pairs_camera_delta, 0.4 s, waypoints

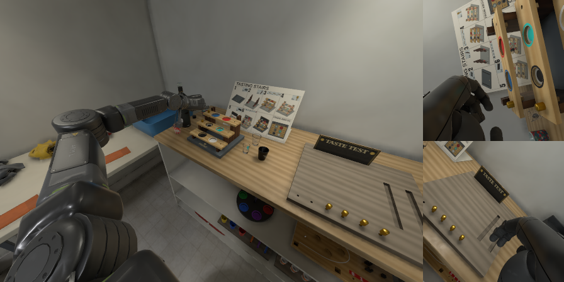R 480 192 188, 6 75 66, 37 -63 68, 72, tips 15 3 125, 24 90 126, 6 90 125, -10 40 66, -21 39 59. L -70 -178 784, -2 -7 100, -99 11 -1, 14, tips 17 -27 107, 17 -68 108, 7 -44 74, -10 -40 66, -22 -40 59. Base. Head 37 34. Camera 512, -3 -80 -59

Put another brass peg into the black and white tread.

R: position x=+1 y=+1 z=+0 rotation rx=+0.0 ry=+0.0 rz=+0.0 thumb thumb_x=+0 thumb_y=+0 thumb_z=+0 index index_x=+0 index_y=+0 index_z=+0 middle middle_x=+0 middle_y=+0 middle_z=+0 ring ring_x=+0 ring_y=+0 ring_z=-1 little little_x=+0 little_y=+0 little_z=-1 | L: position x=+1 y=+0 z=+0 rotation rx=+0.0 ry=+0.0 rz=+0.1 grip=-1 thumb thumb_x=+0 thumb_y=+0 thumb_z=+1 index index_x=+0 index_y=+0 index_z=+0 middle middle_x=+0 middle_y=+0 middle_z=+0 ring ring_x=+0 ring_y=+0 ring_z=+0 little little_x=+1 little_y=+0 little_z=+0 | base forward=+2 left=-31 turn_left=-7.8
